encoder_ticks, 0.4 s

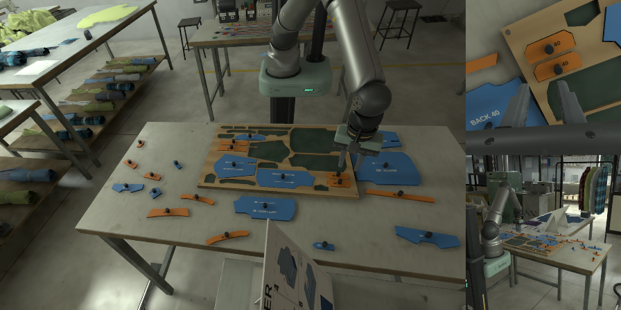R joints -20 45 2 87 -2 49 40, 591 211 63, 0 0 -100, -30 -95 0, 33. Torso joints 522. Base. Camera 1103 19 616, -68 -21 -71, -18 98 -12
1822,2558,2068,3033,2026,2601,2501,33,522,0,0,2048

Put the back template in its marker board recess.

1651,2572,1978,3012,2112,2612,2918,33,522,0,0,2048
